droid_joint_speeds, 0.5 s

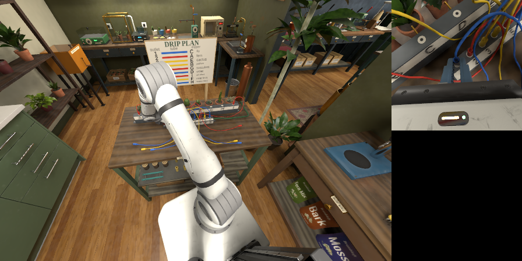R joints -11 43 103 -72 37 124, 680 -4 69, 41 -50 -77, -78 -63 0, 11. Torso joints 551. Base. Head -26 49. Camera -6 115 719, 59 -29 -75, -45 -90 0

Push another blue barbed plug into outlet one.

[0.00, 0.04, -0.01, -0.04, -0.01, 0.05, 1.00, 0.000, 0.000, 0.000, 0.000, 0.00, 0.00]
